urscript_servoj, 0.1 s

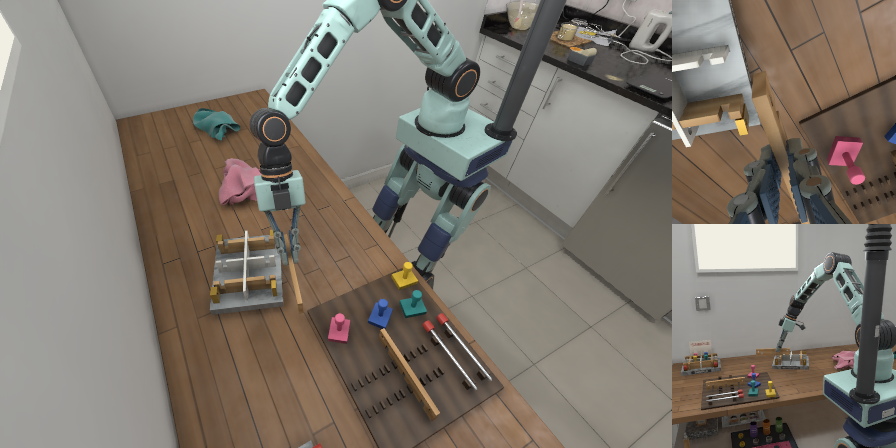R joints 6 43 11 87 18 43 -79, 631 112 144, 14 35 -93, -92 38 0, 9. Torso joints 403. Camera 855 566 765, -42 -55 -72, -80 60 2
servoj([0.1074, 0.7547, 0.1967, 1.5119, 0.3197, 0.7508, -1.3737])
rq_move(239)
set_torso([0.403])

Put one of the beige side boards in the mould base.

servoj([0.1945, 0.7563, 0.1914, 1.5145, 0.3230, 0.7658, -1.4202])
rq_move(255)
